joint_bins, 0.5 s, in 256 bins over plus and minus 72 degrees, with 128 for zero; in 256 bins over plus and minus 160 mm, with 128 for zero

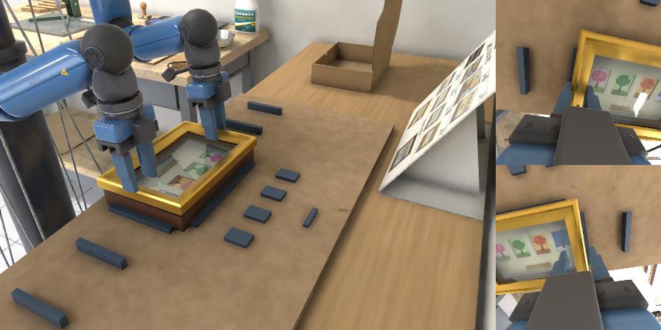R joints -15 1 113 -1 -111 14, 434 -127 103, 7 -1 -100, 0 -100 1, 41. L joints -15 -2 111 -1 -103 14, 433 126 72, 11 -1 -99, 0 -100 1, 27. Torso joints 784. Base. Camera 885 -563 515, -40 74 -55, 88 47 -2

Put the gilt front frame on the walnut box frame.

128 128 129 128 128 128 110 128 127 131 126 127 128 24 128 128 128 128
